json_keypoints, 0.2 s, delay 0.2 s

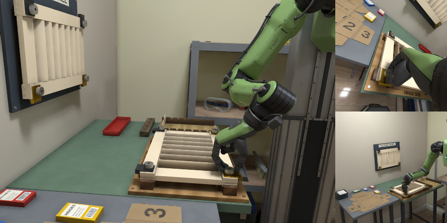R 300 -404 61, -6 7 -100, -28 -96 -5, 18, tips 13 27 124, 21 65 125, 6 55 122, -10 43 56. Base. Camera 950 -538 364, -97 -6 -23, -7 100 4
{"arm": {"points": [307.2, -411.7, 180.5, 305.8, -385.2, 62.0, 295.2, -421.9, 60.1], "thumb": [13.2, 26.5, 124.3], "index": [20.6, 64.8, 124.7], "middle": [5.5, 54.7, 121.6], "ring": [-9.8, 42.9, 56.1]}, "base": [0.0, 0.0, 0.000]}

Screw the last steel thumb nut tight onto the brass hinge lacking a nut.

{"arm": {"points": [309.5, -411.9, 180.7, 310.3, -378.9, 62.5, 296.1, -428.7, 59.9], "thumb": [15.4, 24.5, 124.3], "index": [23.5, 69.2, 125.6], "middle": [6.7, 70.8, 125.5], "ring": [-9.8, 40.7, 64.1]}}
